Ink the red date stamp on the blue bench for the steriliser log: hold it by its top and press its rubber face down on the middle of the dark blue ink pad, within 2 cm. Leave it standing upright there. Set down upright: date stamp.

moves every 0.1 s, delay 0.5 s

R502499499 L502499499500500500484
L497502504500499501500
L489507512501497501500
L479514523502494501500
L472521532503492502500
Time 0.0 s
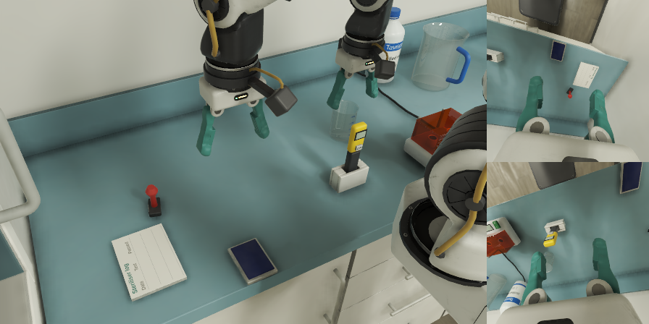C540 R549606418500600500410500456072e607512385 L495591368500600500410500456072e555501332

L467526536503491503500
L466528537503490503500
L467529536504490503500
L468531536504490504500
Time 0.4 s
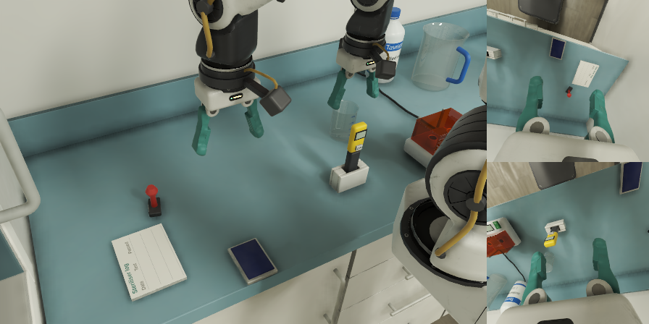C540 R549606418500600500410500456072e607512385 L492592371499600501412500453069e553502334

L469533535504490504500
L469535534504490504500
L470537533504490503500
L472540531504490504500
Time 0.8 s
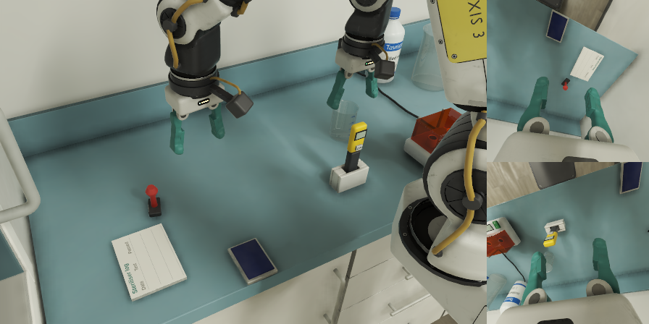C540 R549606418500600500410500456072e607512385 L479603384497600503418499443056e539507346

L474542529504490504500
L476544526504490504500
L480545522504492503500
L485543516503493503500
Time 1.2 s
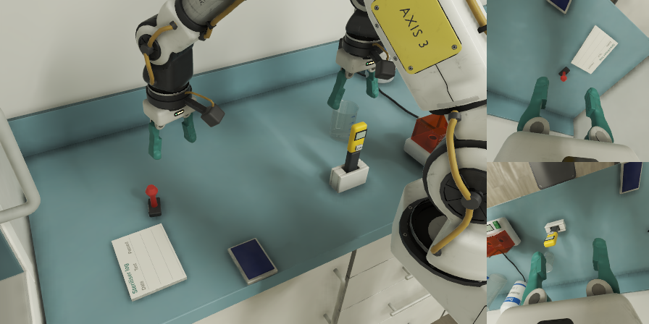C540 R549606418500600500410500456072e607512385 L467616397493600506426499433056e526517358

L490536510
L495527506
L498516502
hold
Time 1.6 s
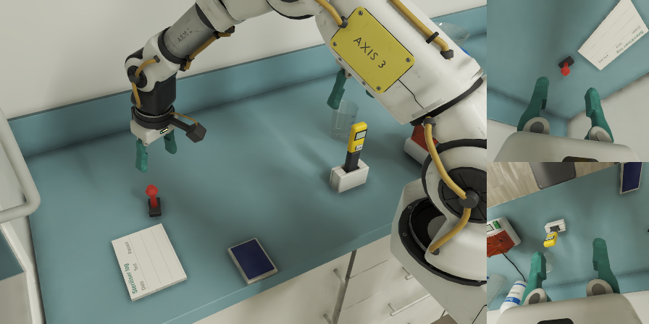C540 R549606418500600500410500456072e607512385 L456633408489599509435500424056e517533367

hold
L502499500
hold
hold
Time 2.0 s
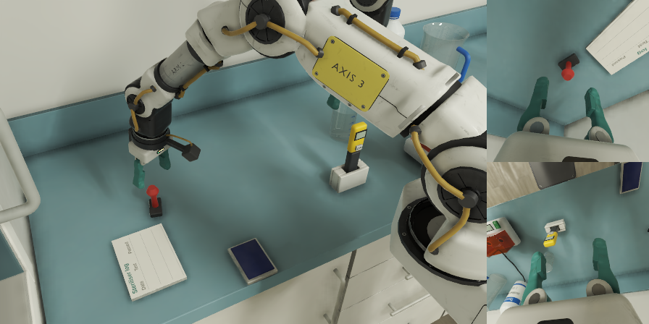C540 R549606418500600500410500456072e607512385 L452646412487599510439500421056e512547372

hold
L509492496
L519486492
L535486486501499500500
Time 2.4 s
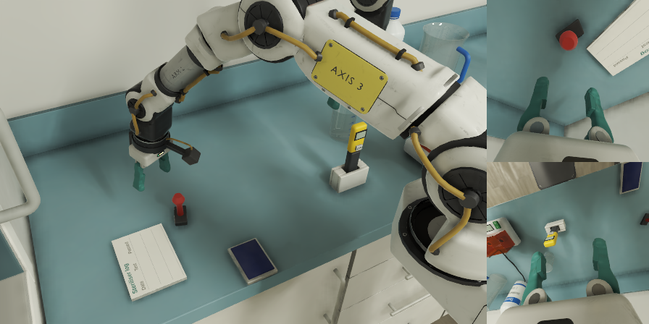C540 R549606418500600500410500456072e607512385 L452647412486599510439500421056e512548372

L546493482
L544501483
L534506488
L519506493
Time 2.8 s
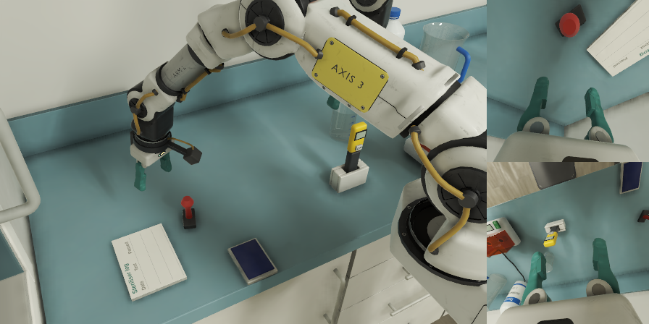C540 R549606418500600500410500456072e607512385 L455645411486598511439500421056e513544372

hold
hold
hold
hold
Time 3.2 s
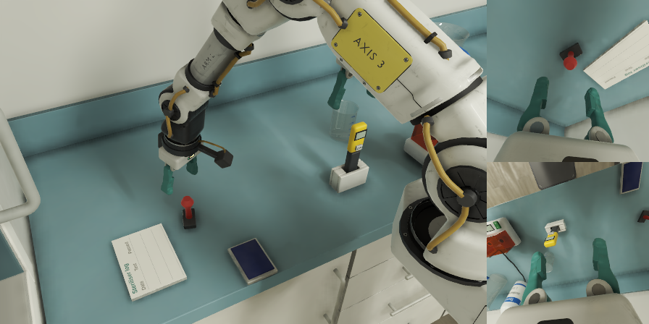C540 R549606418500600500410500456072e607512385 L469644406486598511440500420056e518534370

hold
hold
L502498499
hold
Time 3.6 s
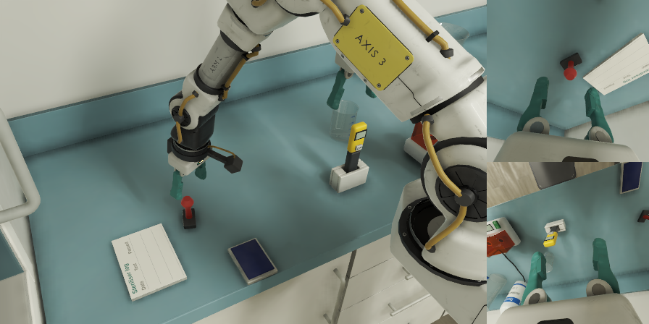C540 R549606418500600500410500456072e607512385 L471646405486598511440501420056e519533370

hold
L502498500
hold
hold
L500511500
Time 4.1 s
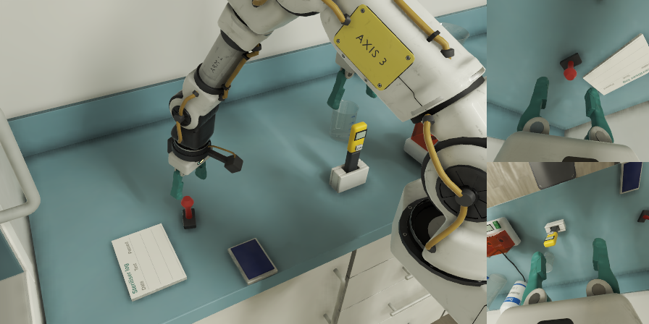C540 R549606418500600500410500456072e607512385 L472645405486598511440501420056e519533370

L499523501
L498531501
L497530502
L498523501
L499516501500501501500
L500507500
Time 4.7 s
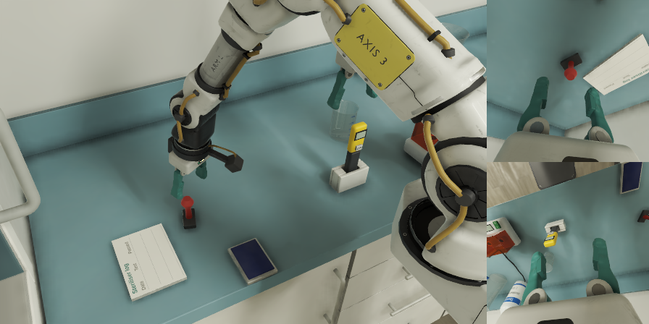C540 R549606418500600500410500456072e607512385 L472646405486598511440501420056e519534371

hold
hold
hold
L501498500500499500463
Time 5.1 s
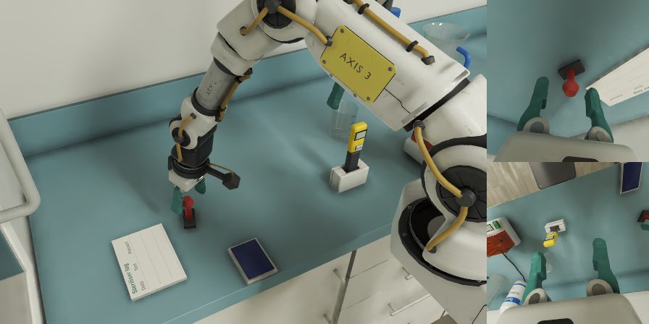C540 R549606418500600500410500456072e607512385 L470659406487599511440501420056e515544374

hold
hold
hold
hold
hold
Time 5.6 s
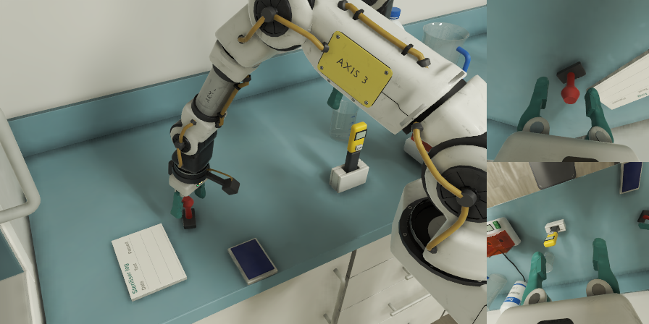C540 R549606418500600500410500456072e607512385 L470660406486598511439500421056e514545374

hold
L501499499500500500497
hold
hold
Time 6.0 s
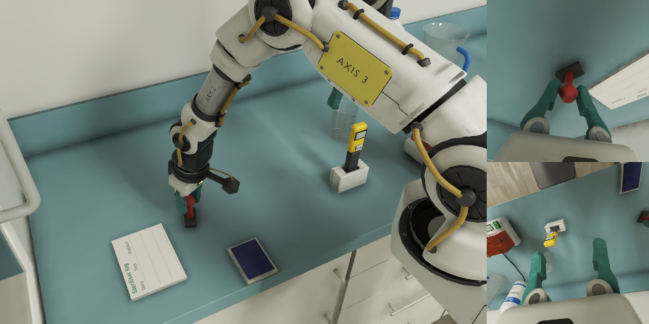C540 R549606418500600500410500456072e607512385 L470660406486598511440500420021e515545374

hold
hold
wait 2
L503492498
L506484496
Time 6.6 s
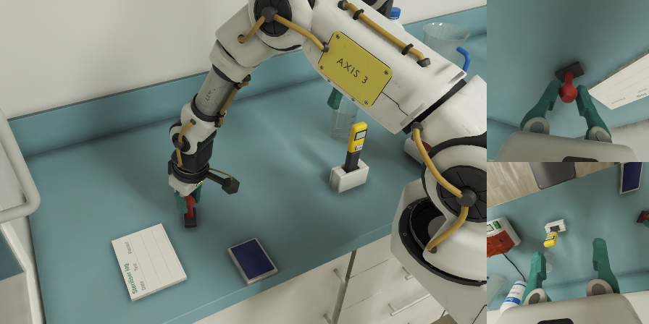C540 R549606418500600500410500456072e607512385 L470660406486598511440500420021e514545374

L513477491500501500500
L520474484
L529476476500502500500
L535481471
L539488468499502500500
L540493467499502500500
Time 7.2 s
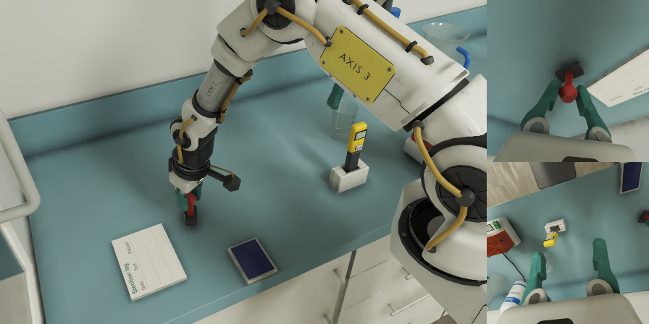C540 R549606418500600500410500456072e607512385 L471656405486598511440500420021e515542373

L541498466
L539503467500502499500
L536509470
L529513475
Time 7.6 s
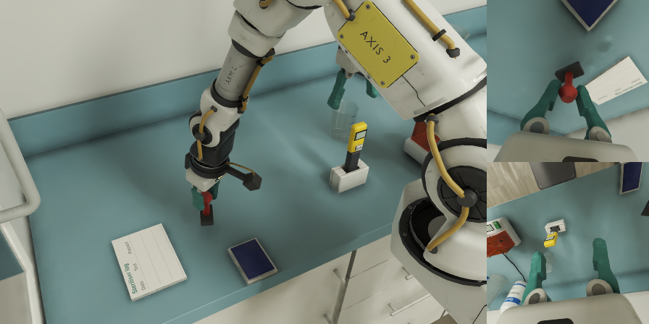C540 R549606418500600500410500456072e607512385 L481648396486598511438500422021e520530368

L520515484499501500500
L512515491
L506510496
hold
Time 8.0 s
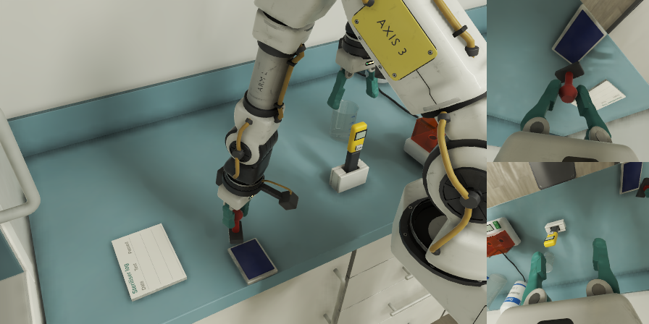C540 R549606418500600500410500456072e607512385 L496648384486598511436500423021e523523363

hold
hold
L501500499500500500494
L501502499
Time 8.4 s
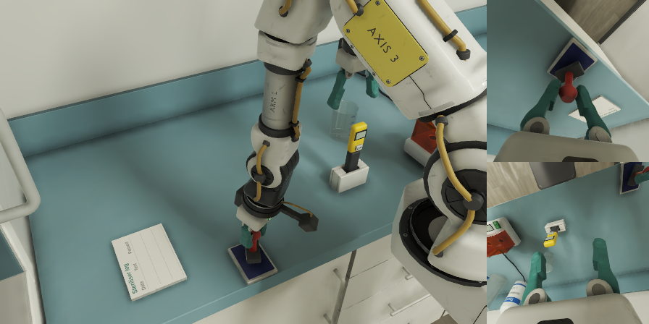C540 R549606418500600500410500456072e607512385 L503654378486598511435499424021e520525363

L501504500
L501504500
L501504499
L501504499
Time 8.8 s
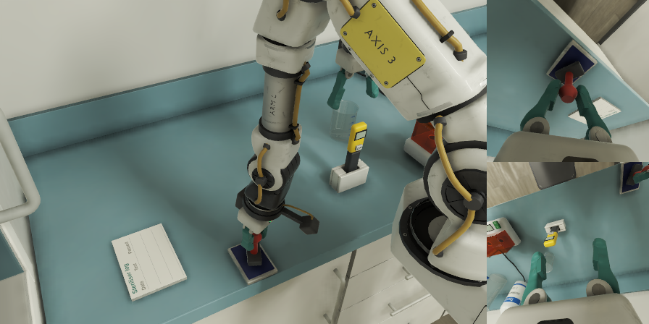C540 R549606418500600500410500456072e607512385 L503655378487598511435499424021e519526363

L502503499
hold
hold
hold
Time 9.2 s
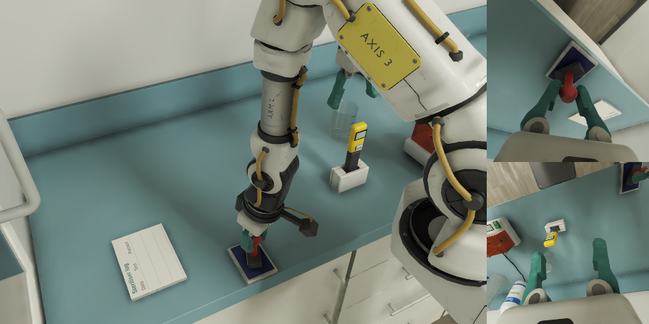C540 R549606418500600500410500456072e607512385 L503657378487599511435500424021e518528364

hold
hold
R501499500 L502500500
L502498500
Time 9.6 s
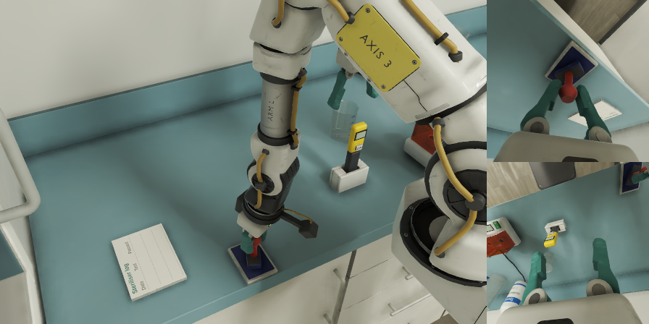C540 R549606418500600500410500456072e607512385 L503657378486598511435499424021e518528364

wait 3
L501499499500500500540
L501499499500500500540
L501499499500500500540
L501499500500500500540
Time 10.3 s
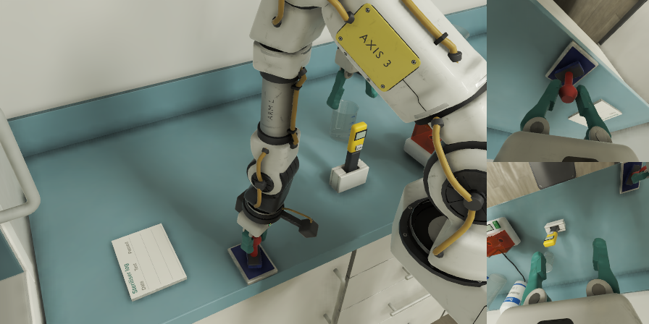C540 R549606418500600500410500456072e607512385 L503657378487599511435500424021e518528364

L501499500500500500535
hold
L502497499
L503490498
L504481497
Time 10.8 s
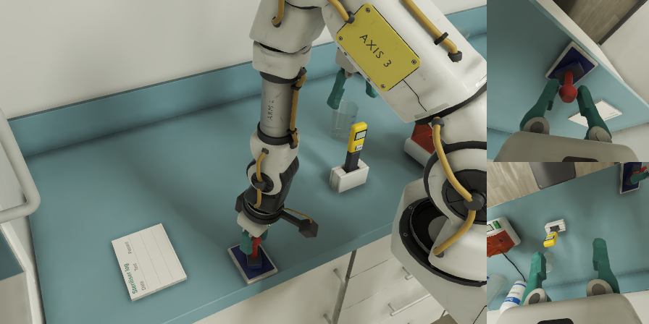C540 R549606418500600500410500456072e607512385 L503657378487599511435500424050e518528364

L505469497
L505459496
L505454496
L505454497
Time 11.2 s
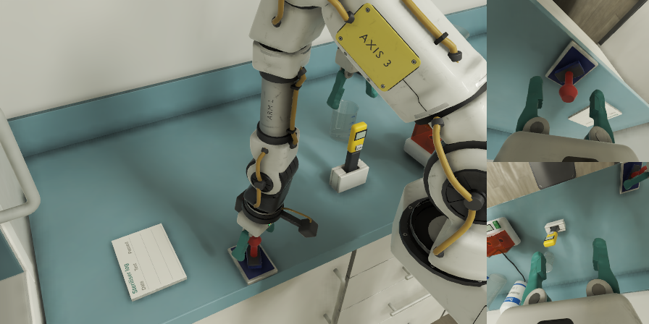C540 R549606418500600500410500456072e607512385 L503657378487599511435500424072e518528364

L505460498500500500500
L504468498
L502482499
L501492499
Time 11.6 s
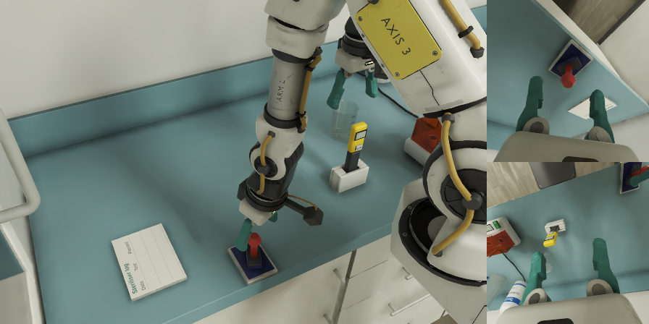C540 R549606418500600500410500456072e607512385 L504644377487599511435500424072e528516357

hold
hold
hold
hold
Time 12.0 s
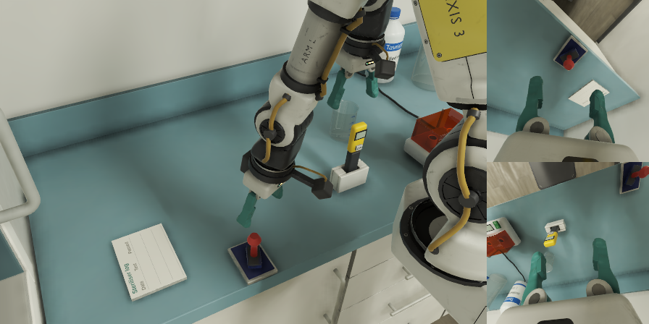C540 R549606418500600500410500456072e607512385 L505631376486598511435500424072e538508351

hold
hold
hold
hold
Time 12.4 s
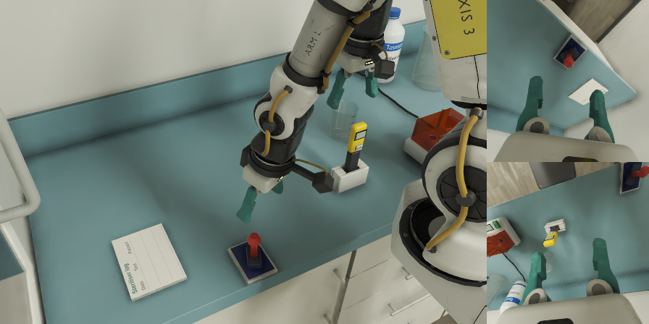C540 R549606418500600500410500456072e607512385 L505629376487599511435500424072e540508350

hold
hold
hold
hold
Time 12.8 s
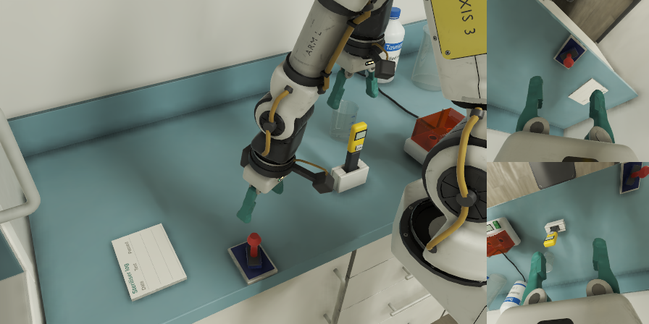C540 R549606418500600500410500456072e607512385 L505629376487599511435500424072e540508350

hold
hold
hold
hold
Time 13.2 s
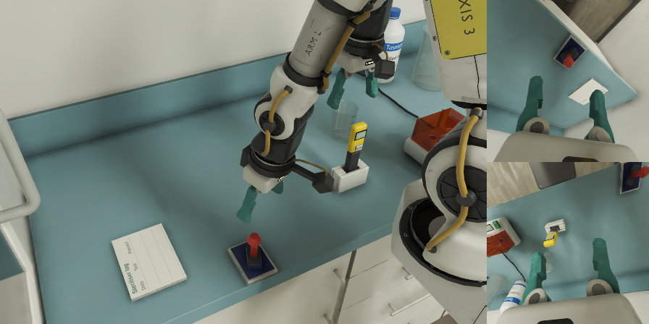C540 R549606418500600500410500456072e607512385 L505629376487599511435500424072e540508350

done
